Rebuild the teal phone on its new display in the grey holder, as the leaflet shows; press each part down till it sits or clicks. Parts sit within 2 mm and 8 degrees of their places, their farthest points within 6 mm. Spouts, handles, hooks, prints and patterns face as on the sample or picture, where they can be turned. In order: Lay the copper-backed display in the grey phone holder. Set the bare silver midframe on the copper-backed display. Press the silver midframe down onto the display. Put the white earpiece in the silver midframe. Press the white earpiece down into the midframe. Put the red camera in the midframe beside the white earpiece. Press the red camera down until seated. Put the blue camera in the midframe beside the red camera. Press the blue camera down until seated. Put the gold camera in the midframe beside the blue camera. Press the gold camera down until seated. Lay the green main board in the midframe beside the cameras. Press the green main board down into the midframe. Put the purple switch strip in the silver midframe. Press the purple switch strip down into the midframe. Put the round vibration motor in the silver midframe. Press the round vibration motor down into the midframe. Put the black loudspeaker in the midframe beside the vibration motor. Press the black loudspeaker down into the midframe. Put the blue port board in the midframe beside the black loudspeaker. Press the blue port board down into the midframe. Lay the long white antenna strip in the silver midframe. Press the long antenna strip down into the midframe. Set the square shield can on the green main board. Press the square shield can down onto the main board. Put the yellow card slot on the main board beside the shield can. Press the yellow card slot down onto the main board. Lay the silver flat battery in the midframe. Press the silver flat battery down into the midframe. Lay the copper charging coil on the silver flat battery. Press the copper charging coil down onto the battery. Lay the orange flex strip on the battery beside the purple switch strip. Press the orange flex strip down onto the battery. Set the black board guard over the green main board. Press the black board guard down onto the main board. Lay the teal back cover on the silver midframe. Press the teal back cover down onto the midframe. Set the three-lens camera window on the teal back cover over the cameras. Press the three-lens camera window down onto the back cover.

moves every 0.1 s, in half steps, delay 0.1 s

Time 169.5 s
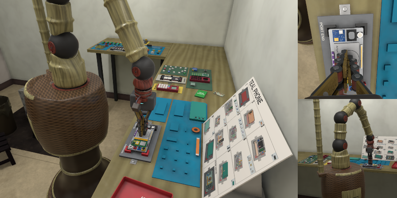C531 R495631411500600499597500476000e446476447

R487546506
R487542506
R491528504
R495510503
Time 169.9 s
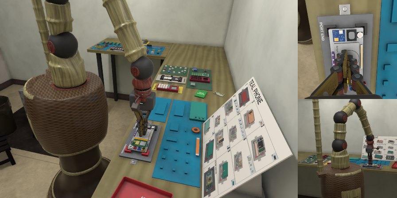C531 R495631412501600499597499476000e447476446

R496500502
R496498502
hold
hold
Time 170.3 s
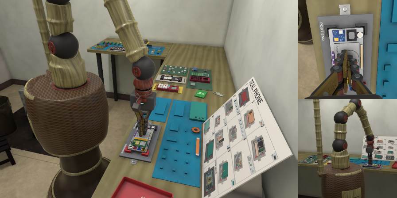C531 R495631411500600500597500476000e446476447

R513480505500512500538
R536466510500528500500
R569466514499540498500
R586484519500546500500
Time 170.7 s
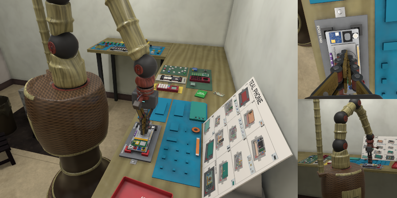C531 R499628412500600500595500468000e447475448

R601494521500550500500
R605496521502552499500
R605496521501552497500
R601496521501552497500
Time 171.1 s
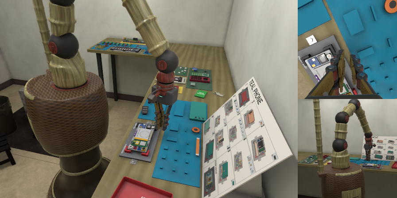C531 R518626416499600499579500439016e457479450

R601496523499552498500
R601496521499550498500
R593500520499546498500
R578504516501540497500
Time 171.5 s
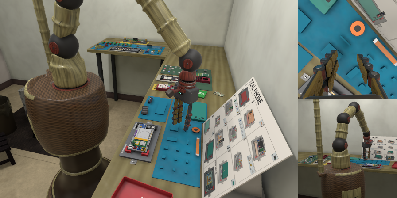C531 R539626420499600499552500415044e468485451

R560512514501534497500
R542518509501526497500
R520514506499514498500
R505502502499506498500
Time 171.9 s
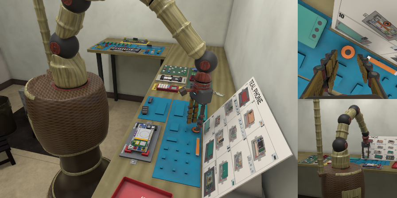C531 R553629423499600500530500405044e477492451

hold
hold
hold
R500506500502498499500
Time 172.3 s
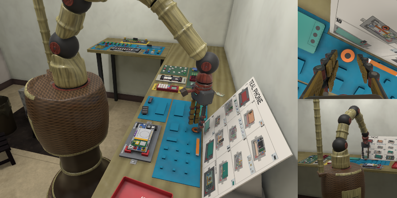C531 R553630423500600499527499404044e477493451

R500514500
R497518499
R497514499
hold
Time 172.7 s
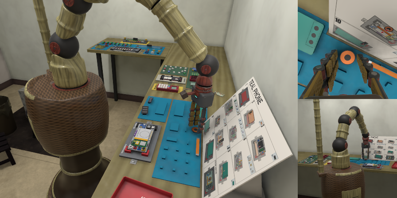C531 R554633423500600500528500404044e479494451

R496500502
hold
hold
R498496501499500498489
hold
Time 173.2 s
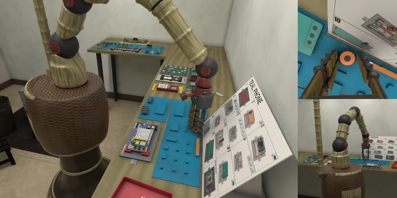C531 R554634423500600500528500404044e479495450

R498496501500500500500
hold
hold
hold
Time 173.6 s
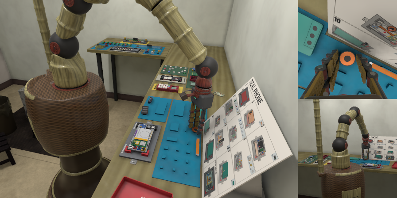C531 R554634423500600500528500404037e479495450

R494486501
R491466500500502500500
R473452495500504500500
R443456487500508500500
